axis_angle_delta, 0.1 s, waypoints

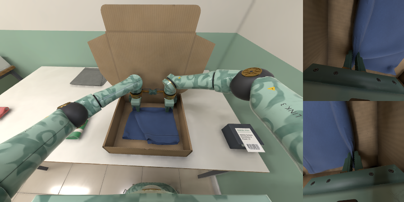R 545 -101 35, -5 -1 -100, 100 -4 -5, 8. L 549 85 35, -7 1 -100, -100 5 7, 10. Base. Head 0 49. Camera 154 0 566, 66 0 -75, 0 -100 0

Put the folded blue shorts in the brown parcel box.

right position: 0.1 0.0 -0.3; rotation: 0.01 -1.00 0.00 0.7; gripper: 0.5
left position: 0.1 0.0 -0.3; rotation: 0.03 -1.00 -0.07 1.1; gripper: 0.6
head: 0.3 0.0
